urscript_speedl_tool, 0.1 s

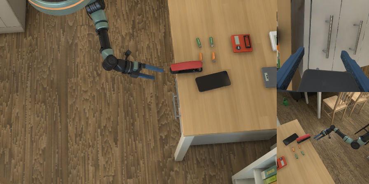R 60 1697 727, 89 44 -4, -45 89 -3, 80. Camera 1818, -2 94 35, 100 2 0

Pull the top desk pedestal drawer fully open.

speedl(in_tool([-0.003, 0.060, 0.030, 0.00, 0.00, 0.00]), a=5)
rq_move(0)
